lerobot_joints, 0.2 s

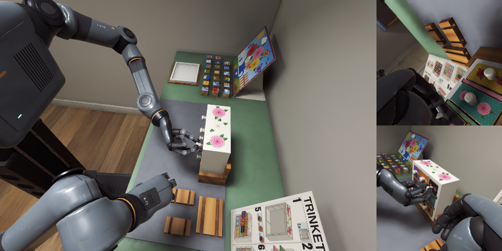R joints 1 26 2 132 60 -92 10, 454 -179 240, -20 37 -91, 87 49 0, 25, tips 17 26 123, 25 68 124, 6 68 124, -13 40 66. L joints 36 51 -73 104 -54 -20 7, 563 -8 196, 99 -16 -5, 16 93 34, 6, tips 16 -35 123, 24 -57 124, 6 -57 124, -14 -43 56. Torso joints 747. Base. Camera 547 -357 719, -1 64 -77, 100 4 2
{"right_j1.pos": 1.4, "right_j2.pos": 26.4, "right_j3.pos": 2.2, "right_j4.pos": 132.3, "right_j5.pos": 59.6, "right_j6.pos": -91.8, "right_j7.pos": 9.6, "right_grip.pos": 26, "right_thumb_x.pos": 17.2, "right_thumb_y.pos": 26.4, "right_thumb_z.pos": 123.3, "right_index_x.pos": 25.4, "right_index_y.pos": 67.5, "right_index_z.pos": 124.5, "right_middle_x.pos": 5.6, "right_middle_y.pos": 67.6, "right_middle_z.pos": 124.1, "right_ring_x.pos": -13.1, "right_ring_y.pos": 40.0, "right_ring_z.pos": 66.5, "left_j1.pos": 35.9, "left_j2.pos": 50.5, "left_j3.pos": -73.5, "left_j4.pos": 104.2, "left_j5.pos": -54.2, "left_j6.pos": -20.0, "left_j7.pos": 6.7, "left_grip.pos": 6, "left_thumb_x.pos": 16.4, "left_thumb_y.pos": -34.7, "left_thumb_z.pos": 122.6, "left_index_x.pos": 24.4, "left_index_y.pos": -57.3, "left_index_z.pos": 124.3, "left_middle_x.pos": 5.6, "left_middle_y.pos": -57.2, "left_middle_z.pos": 124.1, "left_ring_x.pos": -13.6, "left_ring_y.pos": -42.8, "left_ring_z.pos": 56.4, "t1.pos": 746.9, "forward.pos": 0.0, "left.pos": 0.0, "turn_left.pos": 0.0}

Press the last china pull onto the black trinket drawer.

{"right_j1.pos": 1.4, "right_j2.pos": 26.5, "right_j3.pos": 2.2, "right_j4.pos": 132.3, "right_j5.pos": 59.6, "right_j6.pos": -91.8, "right_j7.pos": 9.6, "right_grip.pos": 26, "right_thumb_x.pos": 17.2, "right_thumb_y.pos": 25.8, "right_thumb_z.pos": 123.3, "right_index_x.pos": 25.7, "right_index_y.pos": 68.2, "right_index_z.pos": 124.5, "right_middle_x.pos": 5.6, "right_middle_y.pos": 68.1, "right_middle_z.pos": 124.1, "right_ring_x.pos": -13.1, "right_ring_y.pos": 40.0, "right_ring_z.pos": 66.6, "left_j1.pos": 35.7, "left_j2.pos": 50.9, "left_j3.pos": -73.1, "left_j4.pos": 104.4, "left_j5.pos": -54.4, "left_j6.pos": -19.7, "left_j7.pos": 6.9, "left_grip.pos": 0, "left_thumb_x.pos": 20.0, "left_thumb_y.pos": -64.8, "left_thumb_z.pos": 108.6, "left_index_x.pos": 22.5, "left_index_y.pos": -38.7, "left_index_z.pos": 115.5, "left_middle_x.pos": 5.6, "left_middle_y.pos": -41.7, "left_middle_z.pos": 116.1, "left_ring_x.pos": -13.5, "left_ring_y.pos": -42.9, "left_ring_z.pos": 56.4, "t1.pos": 746.9, "forward.pos": 0.1, "left.pos": 0.0, "turn_left.pos": 0.0}
